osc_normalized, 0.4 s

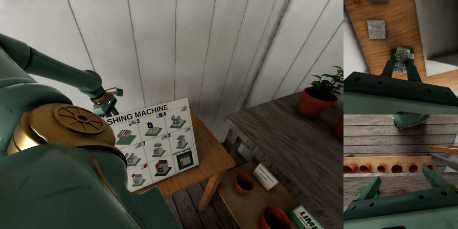R 430 -227 1017, 0 0 -100, 0 100 0, 110. L 191 612 875, 21 -16 -97, -62 -78 -1, 30. Base. Head 55 42. Camera 126 68 1349, 43 61 -67, 82 -57 0

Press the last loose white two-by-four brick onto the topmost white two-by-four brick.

[0.000, 0.000, 0.000, 0.000, 0.000, 0.000, -1.00, -0.101, 0.060, -0.088, -0.004, -0.005, 0.303, 0.63, 0.000, 0.000, 0.000, 0.000, 0.000]
